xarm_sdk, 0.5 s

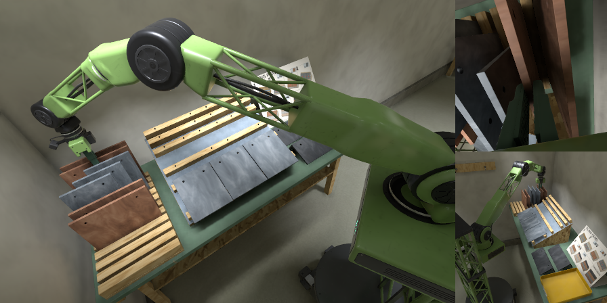R 1064 342 204, 0 0 -100, 89 -45 0, 9. Camera 248 541 712, 48 -59 -65, -84 -52 -15
arm.set_servo_cartesian([1063.6, 341.5, 203.6, 179.9, 0.3, 63.0])
arm.set_gripper_position(70)

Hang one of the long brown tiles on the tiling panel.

arm.set_servo_cartesian([1057.4, 328.5, 303.5, 180.0, 0.3, 62.9])
arm.set_gripper_position(0)
